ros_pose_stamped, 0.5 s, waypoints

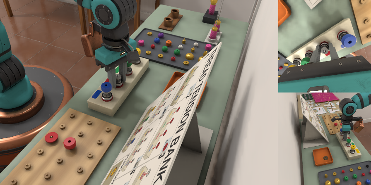R 639 151 51, 0 0 -100, 1 -100 0, 28. Camera 1079 -226 536, -50 54 -68, 72 70 2
pose: {position: {x: 0.6394, y: 0.1511, z: 0.0507}, orientation: {x: 1.000, y: 0.005, z: -0.001, w: 0.000}}
gripper: {position: 0.0280}

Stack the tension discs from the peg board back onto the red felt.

pose: {position: {x: 0.6392, y: 0.1516, z: 0.0486}, orientation: {x: 1.000, y: 0.005, z: -0.001, w: 0.000}}
gripper: {position: 0.0390}
